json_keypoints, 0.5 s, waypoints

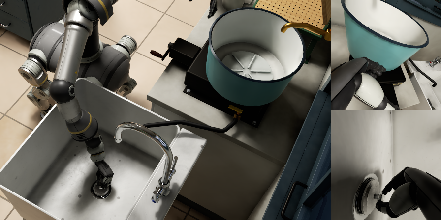R 515 -596 34, 5 -70 -71, 100 7 0, 7, tips 13 26 104, 13 53 105, 6 38 52, -9 35 47, -18 35 43. L 578 60 568, -21 -84 -50, -94 3 35, 81, tips 13 10 103, 18 -89 104, 3 -89 105, -11 -90 102, -24 -88 86. Camera 992 -1266 1896, -19 52 -84, 88 47 9
{"right": {"points": [509.6, -511.7, 118.8, 501.6, -597.2, 33.8, 528.6, -595.4, 33.8], "thumb": [12.8, 25.8, 103.9], "index": [13.4, 52.9, 104.8], "middle": [5.6, 38.0, 52.2], "ring": [-8.8, 35.0, 47.2], "little": [-18.4, 34.9, 42.8]}, "left": {"points": [604.1, 160.4, 628.1, 531.3, 61.3, 585.6, 625.4, 58.5, 550.1], "thumb": [12.6, 10.3, 103.3], "index": [17.8, -89.0, 104.3], "middle": [3.3, -89.5, 105.3], "ring": [-10.6, -90.1, 102.1], "little": [-23.6, -87.9, 85.7]}}

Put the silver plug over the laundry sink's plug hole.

{"right": {"points": [508.9, -511.7, 113.2, 505.1, -596.8, 28.0, 525.1, -595.3, 28.0], "thumb": [14.3, 41.1, 98.7], "index": [15.7, 37.6, 98.7], "middle": [5.6, 37.5, 52.6], "ring": [-8.9, 35.2, 47.2], "little": [-18.1, 34.9, 42.6]}, "left": {"points": [603.7, 160.3, 628.4, 530.9, 61.2, 585.9, 625.0, 58.3, 550.5]}}
